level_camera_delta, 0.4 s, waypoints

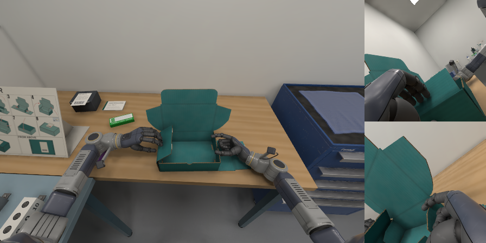R 142 528 386, -100 6 -3, -4 -6 100, 46, tips 36 7 123, 26 92 125, 6 44 73, -10 41 65, -21 39 59. L -106 507 369, 82 57 4, -56 82 -3, 40, tips 15 -20 125, 21 -75 126, 4 -74 125, -12 -75 122, -27 -77 109. Base. Camera 587, 0 70 71, 100 0 0

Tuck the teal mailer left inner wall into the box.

R499510500498500499505t491495500i495500500m500500500l500500500 L523498499499501520501t500500500i500501499r500500500l500500500 B500500500
